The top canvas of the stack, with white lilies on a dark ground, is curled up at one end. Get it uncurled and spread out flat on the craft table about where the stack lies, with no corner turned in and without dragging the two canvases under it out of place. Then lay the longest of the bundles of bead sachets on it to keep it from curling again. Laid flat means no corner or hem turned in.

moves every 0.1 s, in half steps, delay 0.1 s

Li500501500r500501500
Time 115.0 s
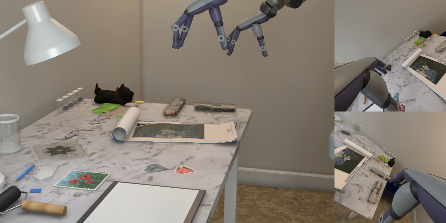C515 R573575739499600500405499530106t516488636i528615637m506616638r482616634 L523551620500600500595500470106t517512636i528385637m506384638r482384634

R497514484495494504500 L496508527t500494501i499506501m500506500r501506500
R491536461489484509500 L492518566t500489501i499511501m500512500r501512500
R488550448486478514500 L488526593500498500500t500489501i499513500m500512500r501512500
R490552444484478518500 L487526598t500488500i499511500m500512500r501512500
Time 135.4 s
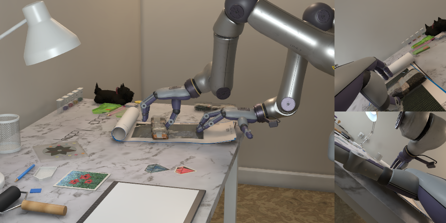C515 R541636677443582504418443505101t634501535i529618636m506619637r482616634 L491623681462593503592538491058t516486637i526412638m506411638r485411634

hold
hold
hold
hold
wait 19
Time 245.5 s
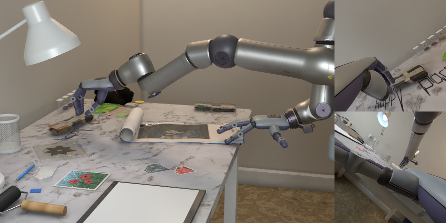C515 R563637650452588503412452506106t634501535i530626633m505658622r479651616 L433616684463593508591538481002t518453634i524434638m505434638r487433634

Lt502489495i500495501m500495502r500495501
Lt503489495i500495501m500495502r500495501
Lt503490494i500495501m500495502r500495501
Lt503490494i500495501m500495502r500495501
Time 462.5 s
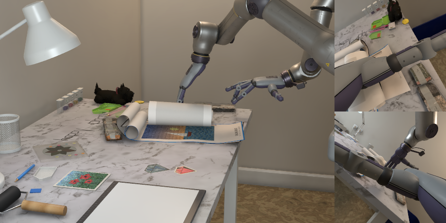C515 R575623724455589503411455508098t634501535i528615637m505616638r479651616 L531618723546589505589454504105t634499535i531365628m505390638r480361624

L503494453502502499500
L500496453
L500498453499502498500
L500500453
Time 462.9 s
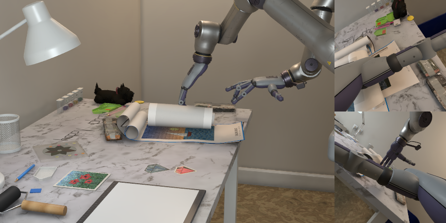C515 R575623724455589503411455508098t634501535i528615637m506616638r479651616 L532617713546589505589454503105t634499535i531365628m505390638r480361624

L499498454500504500500
L499498454500504500500
L499498454
L499500454500502500500
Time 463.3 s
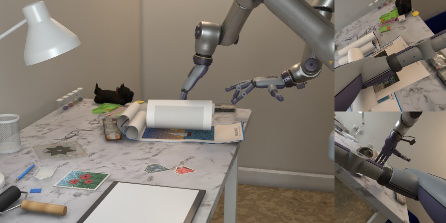C515 R575623724455589503411455508098t634501535i528615637m506616638r479651616 L532617702546589504589454501105t634499535i531365628m505390638r480361624

L499498454500504500500
L499496454
L497496456499502498500
L497496456500504500500
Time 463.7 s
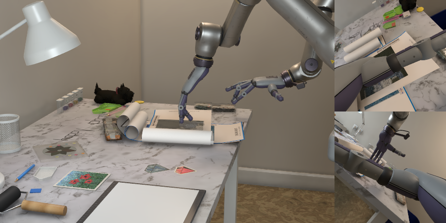C515 R575623724455589503411455508098t634501535i528615637m506616638r479651616 L531616692546589503589454499105t634499535i531365628m506390638r480361624

L499496454
L499494454500504500500
L497492458
L497496474
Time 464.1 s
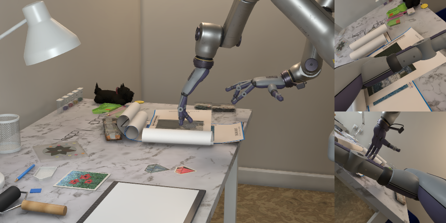C515 R575623724455589503411455508098t634501535i528615637m505616638r479651616 L531615683546589502589454496105t634499535i531365628m506390638r480361624

hold
hold
hold
hold
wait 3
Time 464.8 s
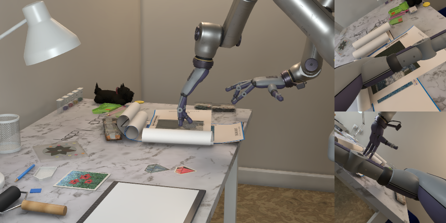C515 R575623724455589503411455508098t634501535i528615637m506616638r479651616 L531615680546589502589454496105t634499535i531365628m505390638r480361624

hold
L487468500499498506500
L471436503500496513500
L461426503501494517500
L454436504501494517500
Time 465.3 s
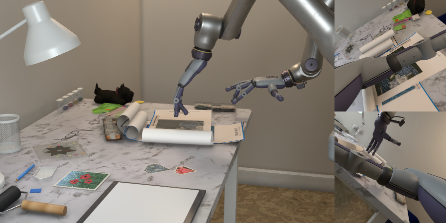C515 R575623724455589503411455508098t634501535i528615637m506616638r479651616 L525604681539592503592461499105t634499535i531365628m506390638r480361624

L443452503502496519500
L430470500502498519500
L422486499502498519500
L422496499502500519500
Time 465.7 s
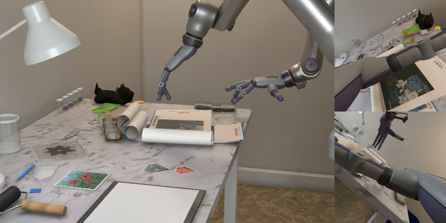C515 R575623724455589503411455508098t634501535i528615637m506616638r479651616 L510597681526596505597474501105t634499535i531365628m505390638r480361624

L422502499501500517500
L420506501503500516500
R500500500 L419510502501500514500
L420512501501500514500
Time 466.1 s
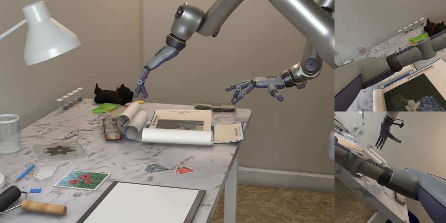C515 R575623724455589503411455508098t634501535i528615637m505616638r479651616 L492598681515599506599485500105t634499535i531365628m506390638r480361624

L423518504502500512500
L426526504500500510500
L441544504501500507500
L458562503
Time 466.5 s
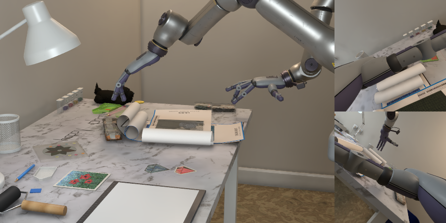C515 R575622724455589503411455508098t634501535i528615637m505616638r479651616 L476604681508599507600492500105t634499535i531365628m506390638r480361624

L478574502500500503500
L494574502
L500548500
L501518502
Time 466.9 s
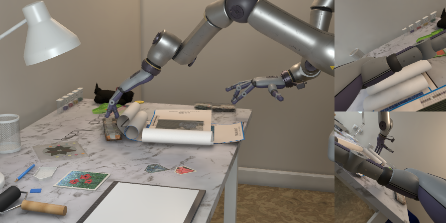C515 R575623724455589503411455508098t634501535i528615637m506616638r479651616 L474618682507600506600493500105t634499535i531365628m506390638r480361624

hold
L500500500
hold
hold
hold
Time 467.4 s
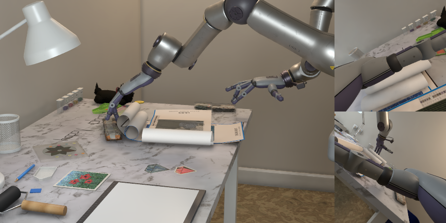C515 R575623724455589503411455508098t634501535i528615637m505616638r479651616 L474618682507600507600493500105t634499535i531365628m505390638r480361624

L502512499
L504524499
L503528500501500502500
L498522501
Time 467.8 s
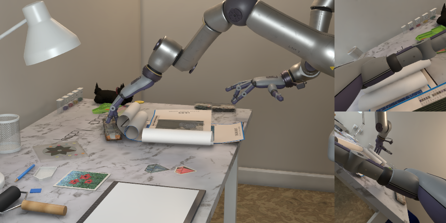C515 R575623724455589503411455508098t634501535i528615637m506616638r479651616 L474622682507600507600493500105t634499535i531365628m506390638r480361624

L489514499
L480506498
L475504497
L475502497
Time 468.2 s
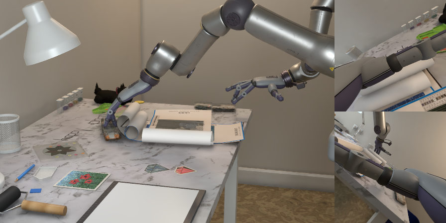C515 R575622724455589503411455508098t634501535i528615637m506616638r479651616 L470624681506600507600494500105t634499535i531365628m505390638r480361624

L475502497
L475502497
L477502498
L483502498
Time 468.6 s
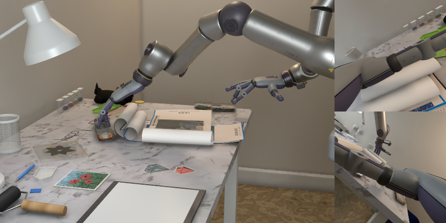C515 R575622724455589503411455508098t634501535i528615637m505616638r479651616 L465624681506600507600494500105t634499535i531365628m506390638r480361624

L492500499
L497494500
L503474500498500501500
L502450499500500503500
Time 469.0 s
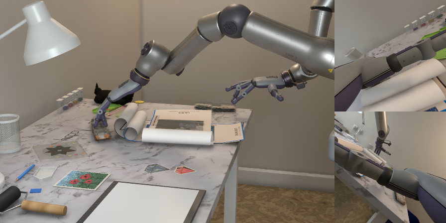C515 R575623724455589503411455508098t634501535i528615637m505616638r479651616 L464622681506600507600494500105t634499535i531365628m505390638r480361624

L486428501502500509500
L467422504501500514500
L453422505501500520500
L453436502502500522500
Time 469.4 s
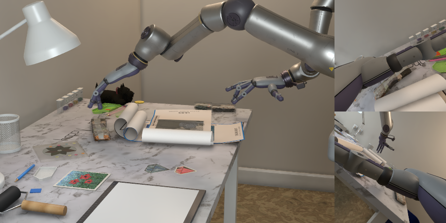C515 R575623724455589503411455508098t634501535i528615637m506616638r479651616 L458606681496600508600504500105t634499535i531365628m505390638r480361624

L470460501501500514500
L488486502
hold
hold
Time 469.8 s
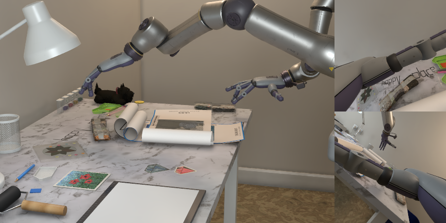C515 R575623724455589503411455508098t634501535i528615637m505616638r479651616 L453601682490599508599511500105t634499535i531365628m506390638r480361624

Lt496507518i498516508m500494500r502519509
Lt478517552
Lt450520576r502515507
Lt419512576i499508503r501509502
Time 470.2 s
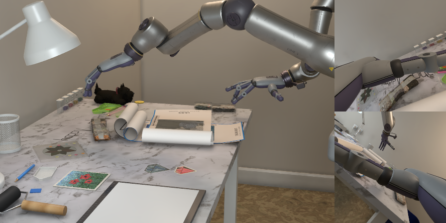C515 R575623724455589503411455508098t634501535i528615637m506616638r479651616 L453601682489599508599511500106t615515583i529380635m506385638r482379633

Lt403497552
Lt428492525
hold
Lt490496501
